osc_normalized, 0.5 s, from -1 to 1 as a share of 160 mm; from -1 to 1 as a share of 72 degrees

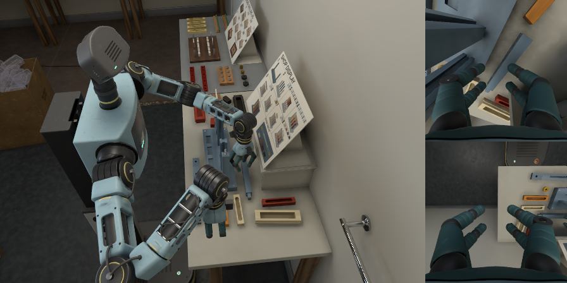R 341 -330 311, 0 0 -100, -1 100 0, 36, tips 19 -26 131, 19 26 131, -19 26 131, -19 -26 131. L 485 61 97, -6 -11 -99, 89 45 -10, 36, tips 19 26 131, 19 -26 131, -19 -26 131, -19 26 131. Base. Camera 327 -800 1180, 3 68 -73, 100 -9 -4

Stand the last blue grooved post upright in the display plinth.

[0.000, 0.000, 0.000, 0.000, 0.000, 0.000, 0.35, 0.000, 0.000, 0.000, 0.000, 0.000, 0.000, 0.000, 0.000, 0.000, 0.000, 0.000, 0.000, 0.048, -0.063, -0.063, 0.070, -0.117, -0.269, 0.36, 0.000, 0.000, 0.000, 0.000, 0.000, 0.000, 0.000, 0.000, 0.000, 0.000, 0.000, 0.000, 0.000, 0.000, 0.000]
